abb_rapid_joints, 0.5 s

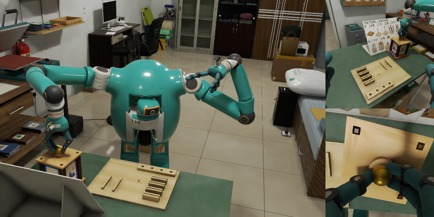R joints 102 82 -78 96 -77 89 -46, 497 -336 191, 1 0 -100, -13 -99 0, 15, tips 0 -16 144, 12 16 146, -12 16 145. L joints 34 59 62 142 -61 90 -72, 279 248 413, 59 -75 -29, -78 -62 3, 126, tips 0 75 145, 12 -74 147, -12 -74 147. Torso joints 453. Base. Camera 1618 30 873, -91 4 -40, 2 100 4
T_ROB_R: MoveAbsJ [102.2,82.3,-78.2,96.2,-76.9,89.0,-46.0], vmax, fine, tool0;
T_ROB_R: g_MoveTo 14.9;
T_ROB_R: Set_thumb [0.0,-15.7,144.3];
T_ROB_R: Set_index [11.5,16.5,145.7];
T_ROB_R: Set_middle [-11.5,16.2,145.4];
T_ROB_L: MoveAbsJ [34.2,59.4,62.2,142.1,-60.7,89.6,-71.6], vmax, fine, tool0;
T_ROB_L: g_MoveTo 126.1;
T_ROB_L: Set_thumb [0.0,75.1,145.4];
T_ROB_L: Set_index [11.5,-74.1,146.5];
T_ROB_L: Set_middle [-11.5,-74.1,146.5];
Set_torso [453.1];
Set_base [0.0,0.0,0.0];

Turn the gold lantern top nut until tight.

T_ROB_R: MoveAbsJ [105.8,82.5,-83.0,95.8,-75.8,87.2,8.2], vmax, fine, tool0;
T_ROB_R: g_MoveTo 0.3;
T_ROB_R: Set_thumb [0.0,14.0,127.5];
T_ROB_R: Set_index [11.5,-8.2,135.1];
T_ROB_R: Set_middle [-11.5,-7.5,134.8];
T_ROB_L: MoveAbsJ [34.7,60.2,62.3,141.9,-60.5,89.3,-71.3], vmax, fine, tool0;
Set_torso [451.0];
Set_base [0.1,0.1,0.0];
